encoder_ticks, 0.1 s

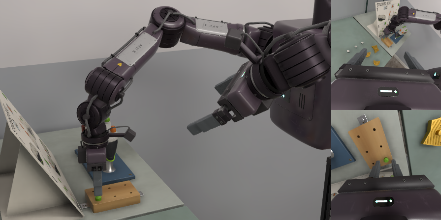R joints 105 16 -127 67 -65 25 -26, 600 -149 62, 0 -1 -100, 19 98 -1, 32. L joints 65 82 -29 119 -65 36 -72, 457 206 376, 36 -76 -55, -72 -60 36, 110. Torso joints 725. Base. Camera 809 945 656, -32 -89 -33, -94 34 -1
3243,2227,609,2813,1307,2331,1748,32,2787,2985,1720,3400,1305,2453,1228,110,725,0,0,2048

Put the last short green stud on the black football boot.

3240,2226,608,2811,1309,2330,1748,32,2787,2985,1720,3399,1304,2453,1228,110,725,0,0,2048
